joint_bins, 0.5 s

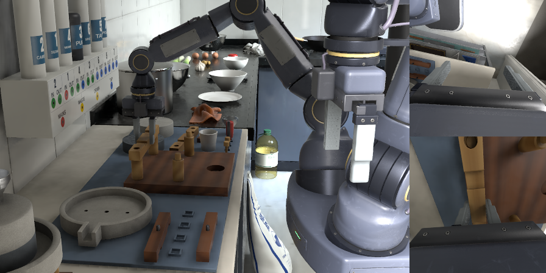R joints 14 35 5 79 -25 65 -81, 531 -338 114, 0 0 -100, -99 16 0, 29. L joints 46 -20 6 95 -13 92 -41, 215 438 336, 0 0 -100, 0 100 0, 110. Torso joints 512. Base. Camera 423 1070 565, -4 -95 -30, -100 4 0

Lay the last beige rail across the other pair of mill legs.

128 125 128 128 129 131 127 98 128 128 128 128 128 128 128 255 128 128 128 128
